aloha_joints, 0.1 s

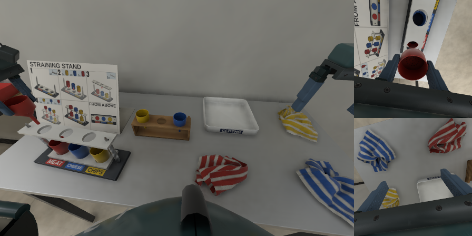R joints -16 129 32 111 -52 86 -144, 375 -300 295, 0 0 -100, 0 100 0, 110. L joints 115 85 -92 99 96 -112 100, 367 482 249, 0 0 -100, -100 9 0, 53. Torso joints 394. Base. Head 6 43. Camera 112 8 477, 73 7 -68, 10 -100 0
[2.009, 1.476, -1.600, 1.722, 1.680, -1.962, 1.749, 0.49, -0.286, 2.247, 0.563, 1.931, -0.902, 1.510, -2.513, 1.00, 0.394, 0.000, 0.000, 0.000, 0.098, 0.750]

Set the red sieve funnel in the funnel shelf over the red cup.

[2.006, 1.477, -1.601, 1.724, 1.677, -1.958, 1.749, 0.47, -0.286, 2.247, 0.563, 1.931, -0.902, 1.510, -2.513, 1.00, 0.394, 0.000, 0.000, 0.000, 0.098, 0.750]
